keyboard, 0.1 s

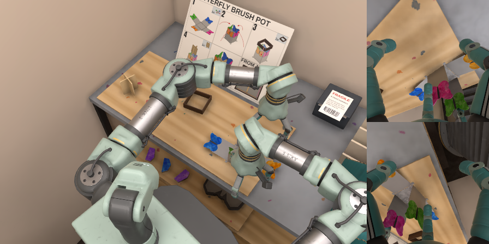R 124 981 474, 0 100 0, -100 0 4, 110, tips 0 -63 147, 54 31 147, -55 31 147. L 220 981 660, -1 100 0, 71 0 -71, 110, tips 0 63 147, 54 -32 146, -55 -31 146. Base. Camera 1068, -5 82 57, 100 6 0

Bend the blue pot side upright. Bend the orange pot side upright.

R> d11 r9 s2 e1 L> a17 r9 w4 q6
